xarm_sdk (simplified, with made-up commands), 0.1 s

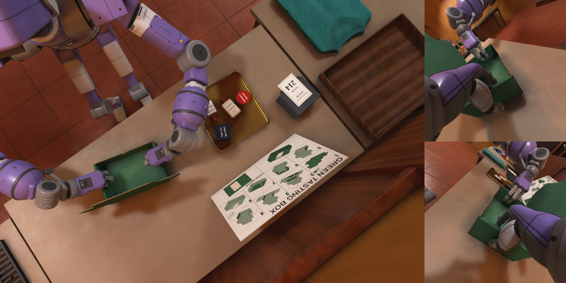R 509 -116 44, 3 6 -100, 4 100 6, 7, tips 15 33 123, 22 56 123, 1 56 122, -11 43 54. L 522 111 48, 2 -7 -100, 3 100 -7, 39, tips 15 -20 124, 24 -74 125, 6 -75 125, -10 -40 66. Base. Camera 711 245 1179, -14 6 -99, 42 91 0
right.set_servo_cartesian([508.9, -116.0, 43.8, 176.6, 1.8, 177.8])
right.set_gripper_position(66)
right.move_thumb(15.2, 33.3, 123.2)
right.move_index(22.1, 55.9, 122.7)
right.move_middle(1.2, 55.5, 122.3)
right.move_ring(-10.6, 43.2, 53.6)
left.set_servo_cartesian([521.5, 111.5, 48.3, -176.2, 1.4, 178.2])
left.set_gripper_position(349)
left.move_thumb(14.8, -19.7, 124.2)
left.move_index(23.9, -73.9, 125.1)
left.move_middle(6.2, -74.5, 124.9)
left.move_ring(-9.9, -40.2, 65.5)
base.move(0.0, 0.0, 0.0)

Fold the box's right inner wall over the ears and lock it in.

right.set_servo_cartesian([508.4, -119.3, 26.2, 176.9, 0.0, 177.4])
right.set_gripper_position(77)
right.move_thumb(15.3, 35.2, 122.0)
right.move_index(22.1, 58.9, 122.6)
right.move_middle(0.2, 58.6, 122.3)
right.move_ring(-10.6, 43.5, 55.8)
left.set_servo_cartesian([519.3, 112.3, 36.1, -177.0, 0.1, 177.9])
left.set_gripper_position(357)
left.move_thumb(14.9, -18.8, 124.2)
left.move_index(23.9, -74.2, 125.1)
left.move_middle(6.2, -74.9, 124.9)
left.move_ring(-10.1, -40.9, 70.6)
base.move(0.0, -0.1, 0.0)
